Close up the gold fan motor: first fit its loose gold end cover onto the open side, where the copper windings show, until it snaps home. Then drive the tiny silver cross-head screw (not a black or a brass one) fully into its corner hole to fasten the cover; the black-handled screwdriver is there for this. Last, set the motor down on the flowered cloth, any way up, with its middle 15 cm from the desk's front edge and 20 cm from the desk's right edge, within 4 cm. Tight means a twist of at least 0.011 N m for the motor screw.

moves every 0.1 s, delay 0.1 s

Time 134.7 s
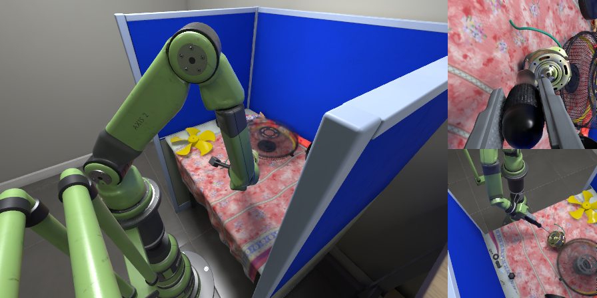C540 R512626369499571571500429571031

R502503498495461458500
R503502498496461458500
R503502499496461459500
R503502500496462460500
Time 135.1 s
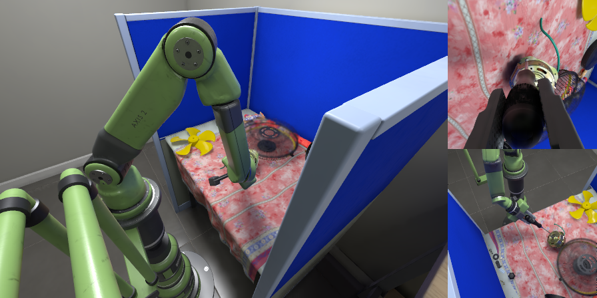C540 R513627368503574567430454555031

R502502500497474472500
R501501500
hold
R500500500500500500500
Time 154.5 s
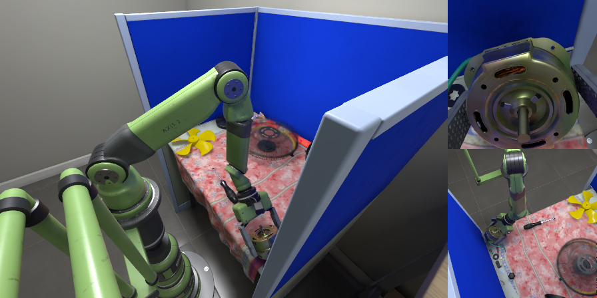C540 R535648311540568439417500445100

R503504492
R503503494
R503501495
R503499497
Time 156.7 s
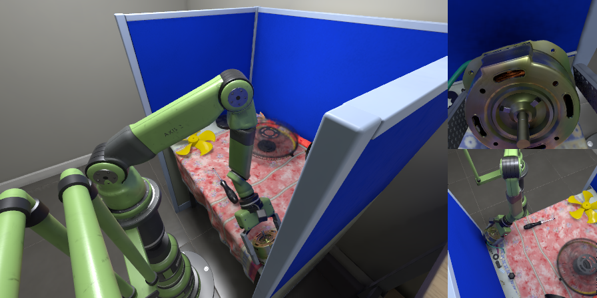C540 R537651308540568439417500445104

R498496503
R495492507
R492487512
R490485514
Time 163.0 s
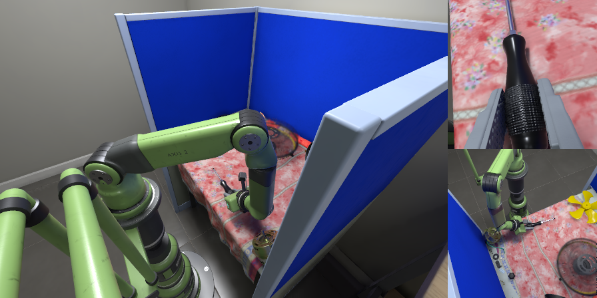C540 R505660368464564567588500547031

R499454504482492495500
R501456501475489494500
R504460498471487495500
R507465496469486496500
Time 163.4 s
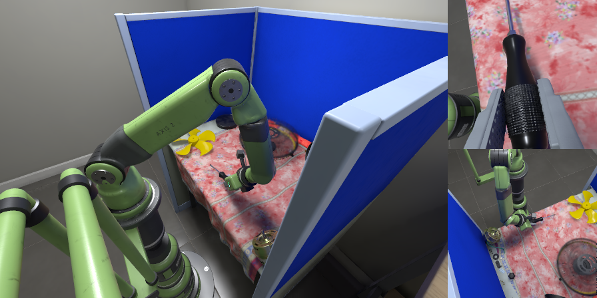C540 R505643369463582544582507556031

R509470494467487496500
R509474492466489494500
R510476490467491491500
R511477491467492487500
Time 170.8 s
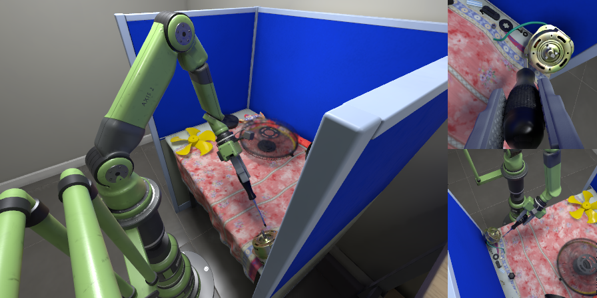C540 R521622350547566442477445419031

R501501500492486512500
R501503500484472525500
R501505498479464532500
R501506497478463533500
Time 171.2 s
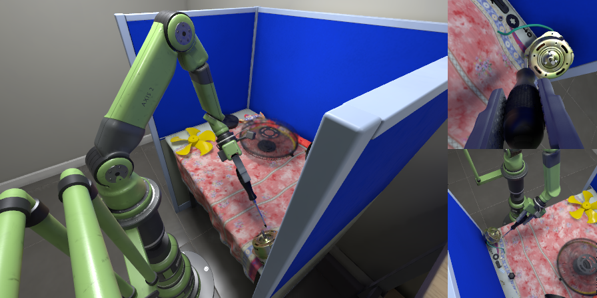C540 R522623350547568444508433426031

R502507497478463533500
R502507497478463533500
R501507497478463533500
R500506496479465531500
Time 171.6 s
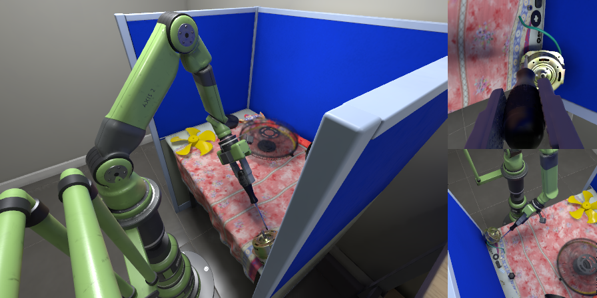C540 R522626348543571445567434466031

R501505497486476521500
R501503497
R501502498
R501502498
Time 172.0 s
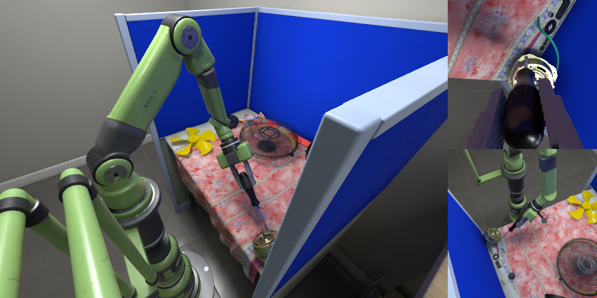C540 R523627347541573445586449497031

R502502498
hold
hold
hold
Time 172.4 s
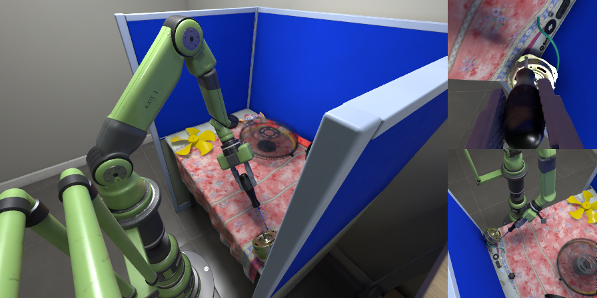C540 R523628347541573445586449497031

hold
R500501499
hold
hold
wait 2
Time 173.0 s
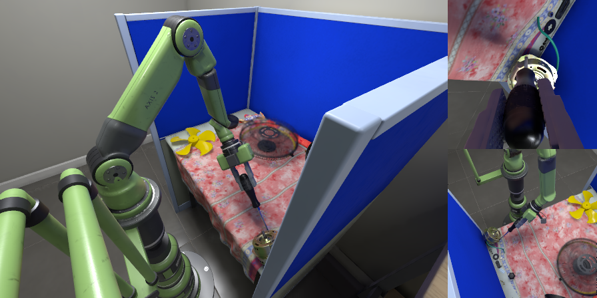C540 R523628346542572445586449497031

R501500499509515487500
R502499499518530474500
R503499499523539466500
R502499499524540466500
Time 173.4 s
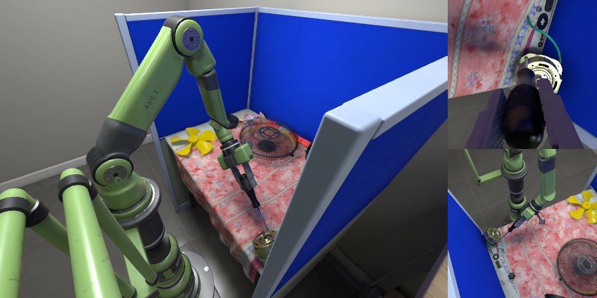C540 R524628346544571445569434469031

R502499498524540465500
R501499498524540465500
R500499497524540465500
R500499497524540465500
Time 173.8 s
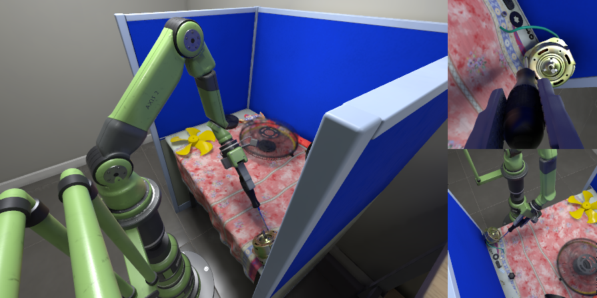C540 R524627346547567443506433426031

R499499497525540465500
R499499498525540465500
R499499498524540466500
R498499498524540465500
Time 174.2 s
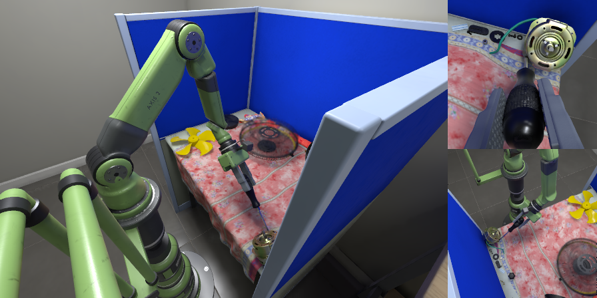C540 R524627345547564439441472425031

R498500498524540465500
R497501498524539465500
R497501498524540465500
R497501498524540466500
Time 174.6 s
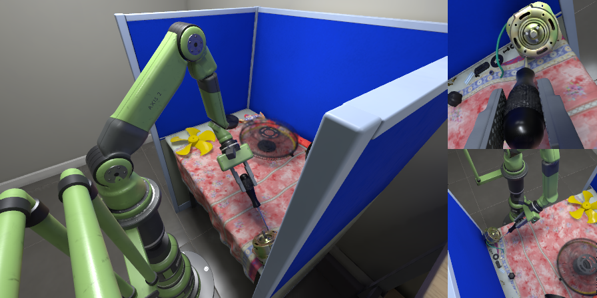C540 R523626344544563436410528467031

R497501499525540465500
R497502500524540466500
R497503500524540466500
R498503501524540466500
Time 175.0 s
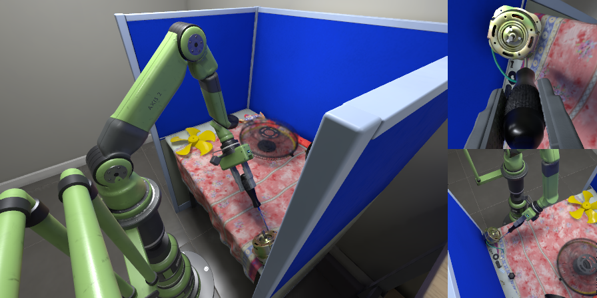C540 R522627344539565434433569528031

R498503501524540465500
R499503502524540466500
R499503502524540466500
R499503502524540465500
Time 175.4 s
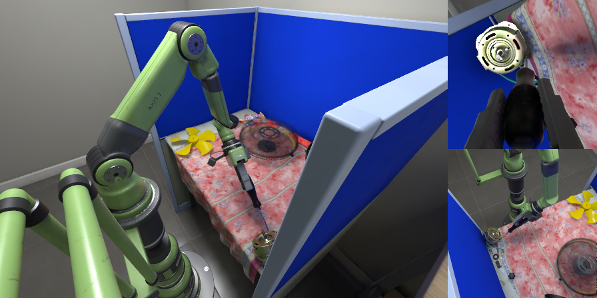C540 R522628344536568436495570571031

R500502502525540465500
R501502502524539466500
R502501502524539466500
R502501502524540465500
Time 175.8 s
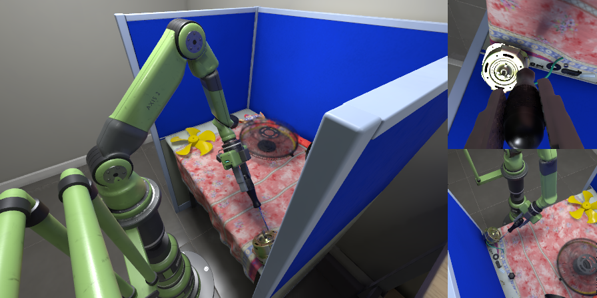C540 R522629345536572440561531573031

R502501502524540465500
R502501502522538467500
R501501501515525478500
R500500500507511491500
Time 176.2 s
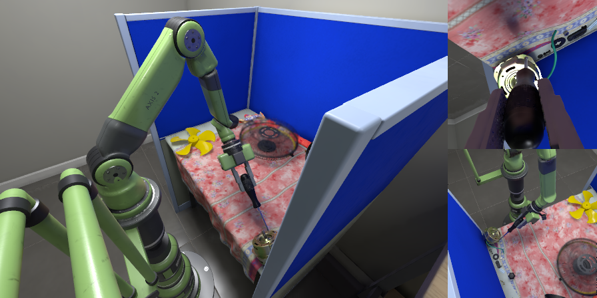C540 R523629346539573443591477534031

hold
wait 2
R499499501
R497497503499498503500
R496497503490484515500
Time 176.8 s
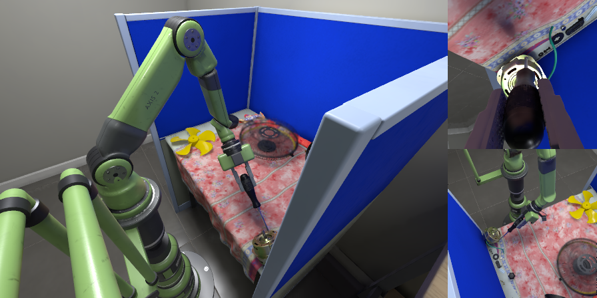C540 R523629346539573444592473529031

R496497501480467529500
R497498499474457538500
R498498497474455539500
R499499497473455540500
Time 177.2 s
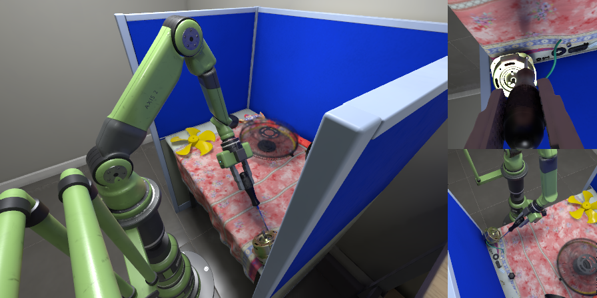C540 R521628347536573442578511562031

R499498497473455540500
R500498498473455540500
R500497497473454540500
R501497498473454540500
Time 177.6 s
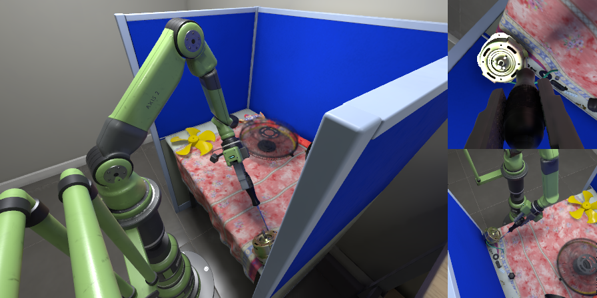C540 R521627345535569437512563577031

R501497498473455540500
R503498499473455540500
R503498499473455540500
R503498500472454540500
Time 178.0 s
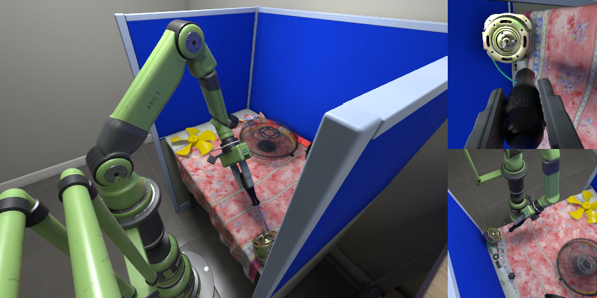C540 R521626345538566435437570534031

R503498501472454541500
R503499501473455540500
R503499502474455540500
R503500502473455540500
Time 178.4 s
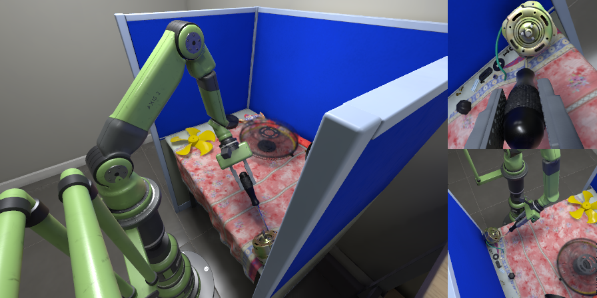C540 R523625345543563436410525464031

R503501502473455540500
R502502502473454540500
R502502502473454540500
R501503501473455540500
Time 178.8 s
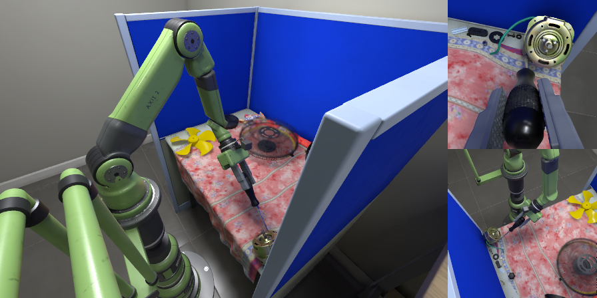C540 R524626346547565440451463421031

R501505500474458538500
R501505499483472525500
R502503499494490509500
R501501498509514487500
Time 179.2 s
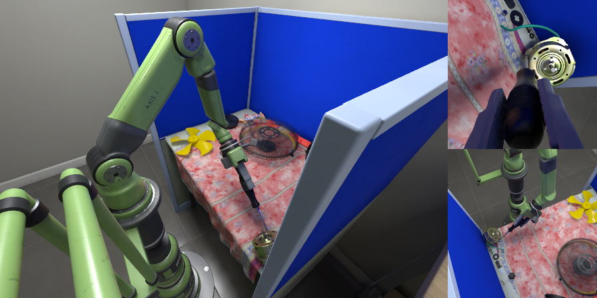C540 R524627346546568444520430431031

R501500497520533471500
R500498496526543462500
R500497497527545460500
R498498497527545460500
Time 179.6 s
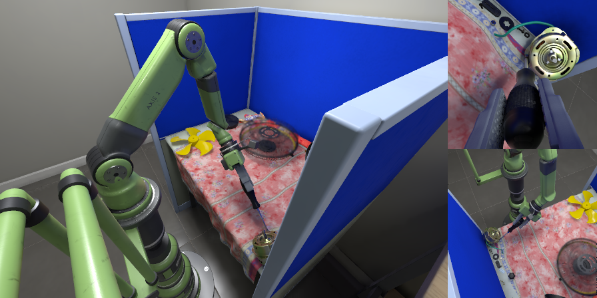C540 R525627345547566442475447419031

R498499498526546460500
R498499498527546460500
R497499498527546459500
R497500498527545460500
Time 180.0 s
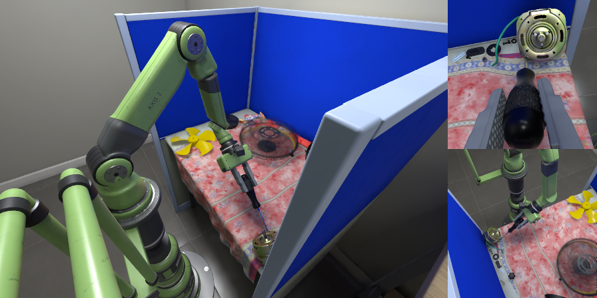C540 R524627344545564437417504445031

R497501499526545460500
R497502500526545460500
R497502500526545459500
R497502500527546459500
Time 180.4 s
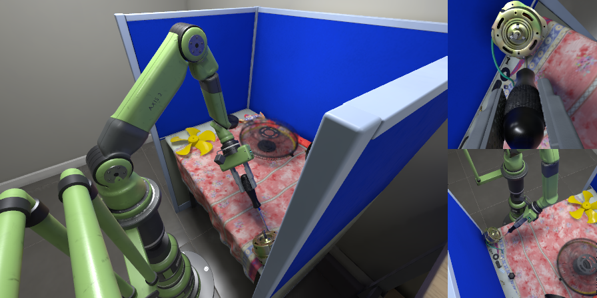C540 R523627344540565435420559510031

R498502501527546459500
R499502502527545460500
R500502502527545459500
R500502502527546459500
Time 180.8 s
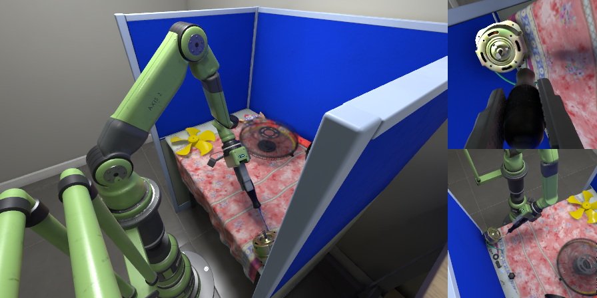C540 R522628344535568436484572568031

R501501503526546459500
R501501503526546459500
R502501503527546459500
R503500502527546459500
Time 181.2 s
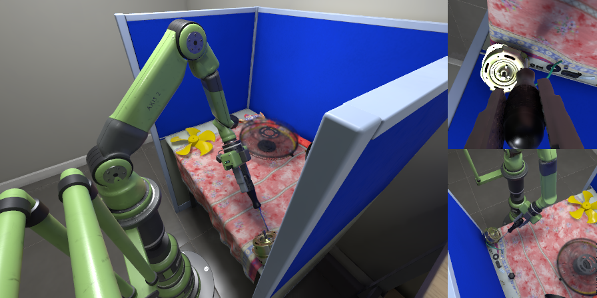C540 R522629345535572440560531573031

R503500502525542462500
R502500501517528474500
R501500500507512489500
hold
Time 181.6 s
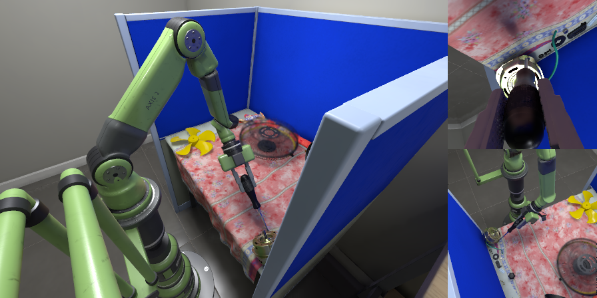C540 R523629346539573444592475531031

hold
hold
R498496503
R497493506499499501500
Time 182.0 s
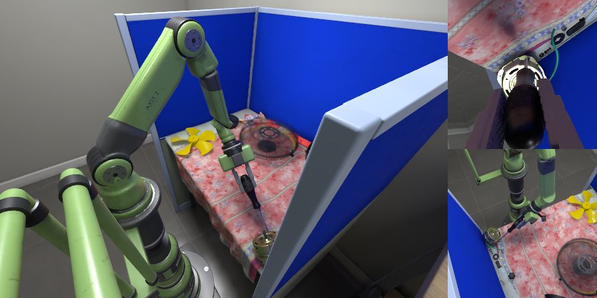C540 R523629346539573444592473529031

R501492508493492511500
R507494507486483523500
R506495505481474532500
R501495503480467535500
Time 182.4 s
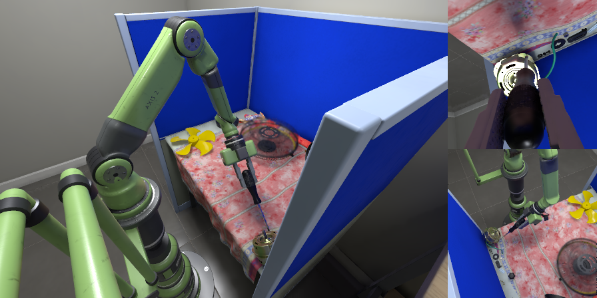C540 R524626348533573440590496544031

R497495501480462536500
R497496501480460537500
R497496500480460537500
R498496500480461537500
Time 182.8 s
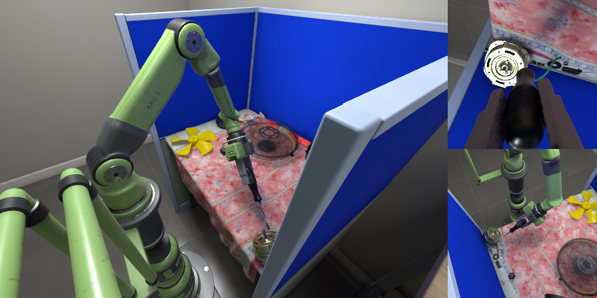C540 R523625349529571436548547574031

R499496499480461536500
R501497498479460537500
R501498498480460537500
R502498498480461537500
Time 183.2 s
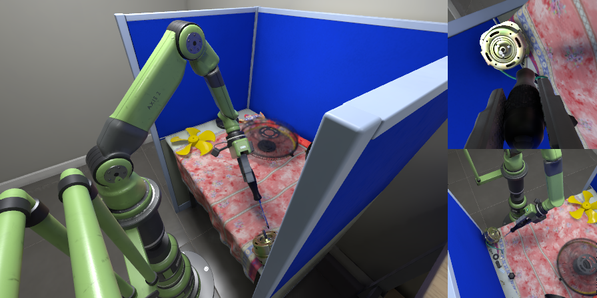C540 R523623348530567432478574564031

R502498499480461537500
R502498499480461537500
R502498500480461537500
R503498500480461536500
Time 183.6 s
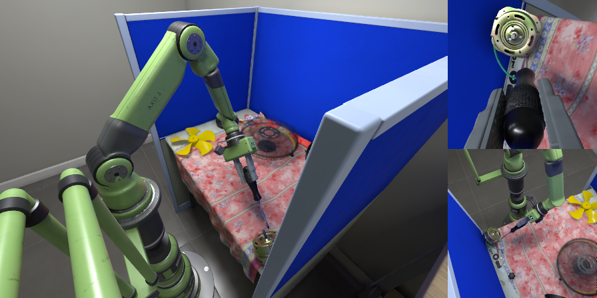C540 R524623348533564431421559517031

R503499501480461536500
R503499501480461537500
R503500502480461537500
R503500502480461537500
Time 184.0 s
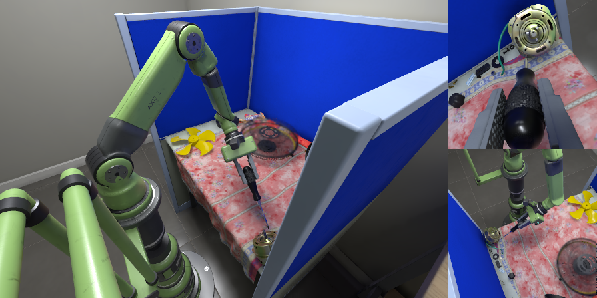C540 R525622348538563433409512460031

R502501502480461536500
R502501502481461536500
R501501502481461537500
R501501502480461537500
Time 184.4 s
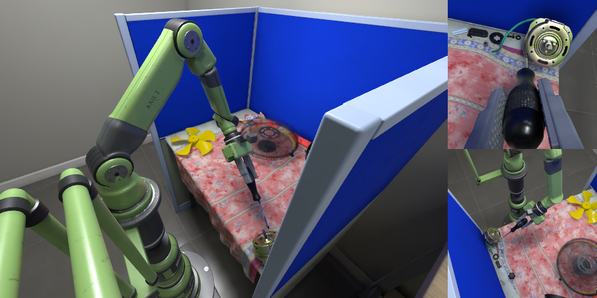C540 R526623349541565437449459424031

R500501502480461537500
R499502502480461536500
R499502502480461537500
R499502502480461537500
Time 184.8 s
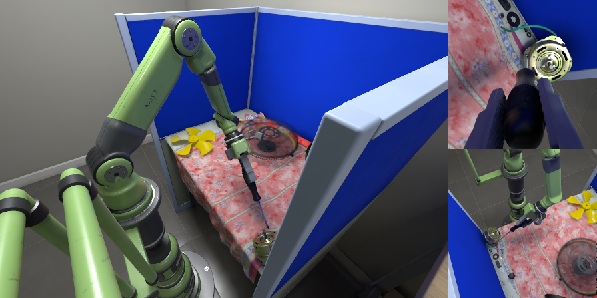C540 R526624350541569440518430431031

R499502501480461537500
R498502501481462535500
R498501501486472526500
hold
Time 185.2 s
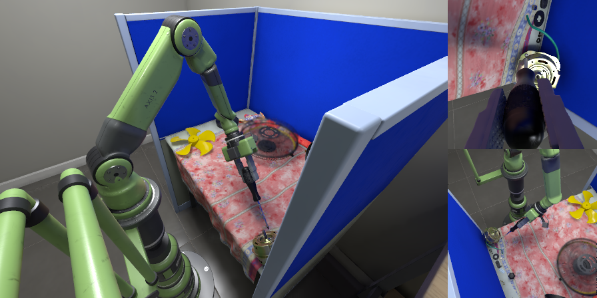C540 R525624350537572441576440475031

R500500500499497503500
R500500500
hold
R500500499
R502503497500501499500
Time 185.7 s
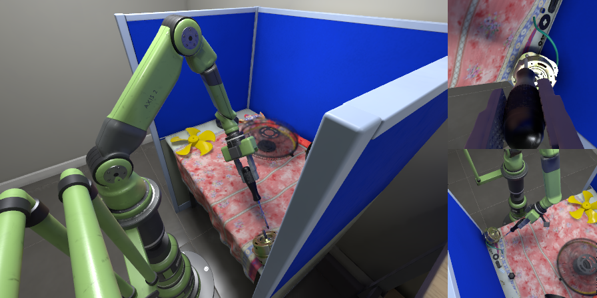C540 R525624351536573442581444481031

R504505495
R504506494
R503505494
R502505495
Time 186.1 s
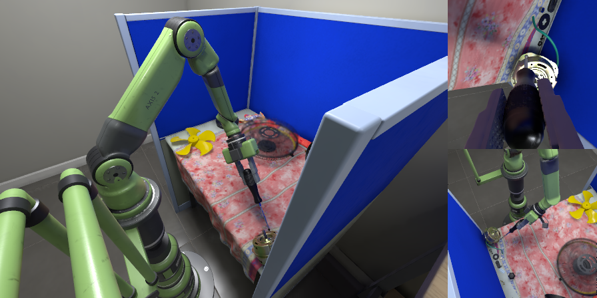C540 R526626349536572441580443480031

R502504497
R502502498
R501501499
R501501499
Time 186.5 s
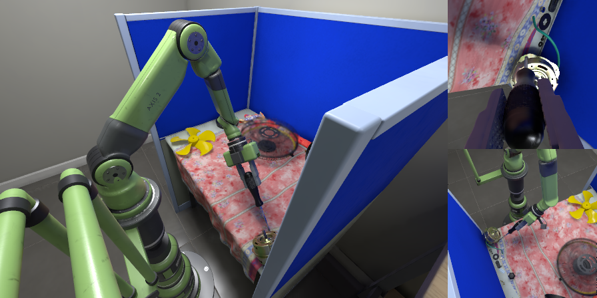C540 R527628347536572441580444480031

R500501499
R500501499
R500501499
hold
